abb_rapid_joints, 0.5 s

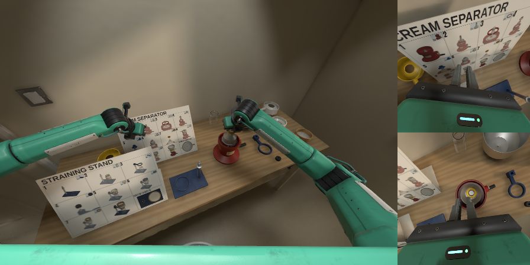R joints 50 32 -51 106 -140 90 43, 657 -155 258, 48 8 -88, 16 -99 0, 13. L joints 68 59 -79 111 -126 65 50, 632 295 242, 50 -7 -86, -13 -99 1, 13. Torso joints 751. Base. Camera 136 2 763, 70 0 -72, 1 -100 0
T_ROB_R: MoveAbsJ [50.1,32.4,-50.6,105.7,-140.3,90.2,42.6], vmax, fine, tool0;
T_ROB_R: g_MoveTo 13.3;
T_ROB_L: MoveAbsJ [67.9,59.3,-79.0,111.0,-125.8,64.7,49.6], vmax, fine, tool0;
T_ROB_L: g_MoveTo 12.9;
Set_torso [750.9];
Set_base [0.0,0.0,0.0];

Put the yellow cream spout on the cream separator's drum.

T_ROB_R: MoveAbsJ [50.0,32.5,-50.5,105.7,-140.2,90.1,42.5], vmax, fine, tool0;
T_ROB_L: MoveAbsJ [68.0,59.2,-79.1,111.0,-125.8,64.8,49.7], vmax, fine, tool0;
Set_base [-50.7,136.7,-2.9];
